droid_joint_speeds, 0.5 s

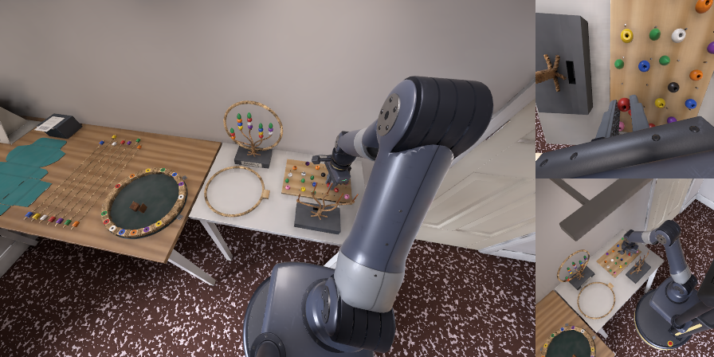R joints -1 39 94 0 47 70, 490 8 80, 0 0 -100, 93 36 0, 19. Torso joints 498. Base. Camera 13 168 714, 58 12 -81, 20 -98 0

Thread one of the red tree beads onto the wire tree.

[0.03, -0.63, 0.18, 0.00, 0.45, 0.65, 0.92, 0.000, 0.000, 0.000, 0.000]
